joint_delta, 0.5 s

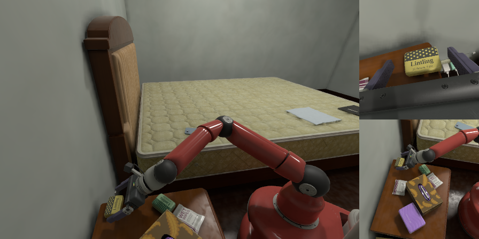R joints 6 70 83 93 -120 47 -114, 623 466 516, 61 55 -56, 67 -74 0, 110. Torso joints 116. Camera 222 645 1047, 50 -73 -46, -82 -57 0

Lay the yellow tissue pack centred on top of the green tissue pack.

R488512486483487490502500
